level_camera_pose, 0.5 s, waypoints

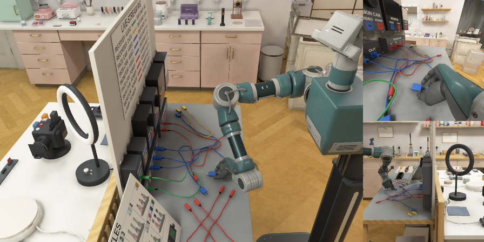R 117 954 954, -56 77 31, 20 -23 95, 9, tips 15 29 124, 15 64 125, 6 43 74, -10 40 66, -22 39 60. Base. Camera 972, -2 58 81, 100 3 0
R529738488444577531520477595009t500500500i500500500m500500500r500500500l500500500 B500500500

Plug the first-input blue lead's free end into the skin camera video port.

R529739488444577531520477595004t500504500i500497500
